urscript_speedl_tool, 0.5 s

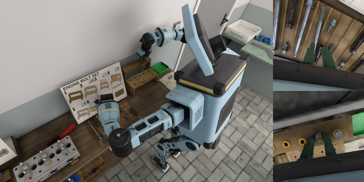R 97 798 1007, -12 98 15, 77 -1 63, 25. L -120 948 553, 1 100 1, 65 -1 76, 20. Base. Camera 1002, 5 76 65, 100 -7 0

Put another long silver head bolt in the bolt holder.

speedl(in_tool([-0.065, -0.076, -0.135, 0.39, 0.06, 0.19]), a=5) # right
rq_move(186) # right
speedl(in_tool([0.001, -0.001, 0.000, 0.00, 0.00, 0.00]), a=5) # left
rq_move(209) # left
set_base([0.000, 0.000, 0.000])
